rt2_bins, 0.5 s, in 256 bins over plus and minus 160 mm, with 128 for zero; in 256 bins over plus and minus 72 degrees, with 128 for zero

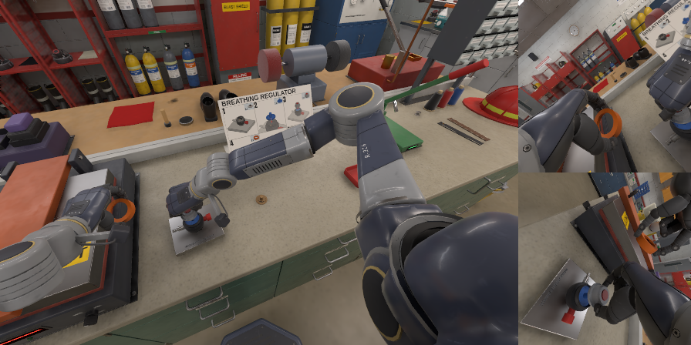R 495 48 123, 39 1 -92, 0 100 1, 21, tips 15 22 124, 16 71 125, 6 45 63, -10 43 56, -22 42 51. L 489 189 221, 40 -7 -91, -91 11 -41, 53, tips 15 -12 124, 23 -79 125, 6 -79 126, -10 -43 56, -22 -42 51. Base. Head -22 47. Camera 108 -29 652, 63 -26 -73, -38 -93 0

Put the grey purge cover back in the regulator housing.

0 128 127 114 128 128 128 241 128 128 128 128 128 128 128 128 128 128 128 128 128 128 128 128 128 128 128 128 128 155 128 128 128 128 128 128 128 128 128 128 128 128 128 128 128 128 128 128 128 128
